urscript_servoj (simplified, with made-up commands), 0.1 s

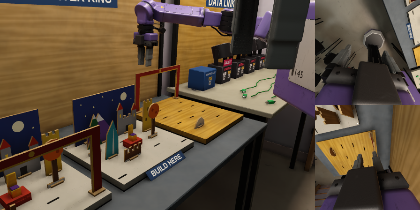R joints 112 82 72 74 54 115 88, 466 -605 1072, 1 0 -100, 71 -70 1, 30. L joints 151 57 62 119 88 120 -164, 369 210 1241, 0 0 -100, 0 -100 0, 94. Torso joints 821. Base. Camera 522 531 1283, -10 -94 -33, -100 9 4
right: servoj([1.9463, 1.4256, 1.2647, 1.2912, 0.9344, 2.0134, 1.5397])
right: rq_move(173)
left: servoj([2.6384, 0.9870, 1.0783, 2.0811, 1.5366, 2.0980, -2.8631])
left: rq_move(0)
set_torso([0.821])
set_base([0.000, 0.000, 0.0000])

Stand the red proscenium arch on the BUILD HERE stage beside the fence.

right: servoj([1.9799, 1.4922, 1.2485, 1.2123, 0.8815, 2.0410, 1.3802])
left: servoj([2.6383, 0.9862, 1.0783, 2.0808, 1.5363, 2.0977, -2.8629])
set_base([0.000, 0.000, 0.0002])
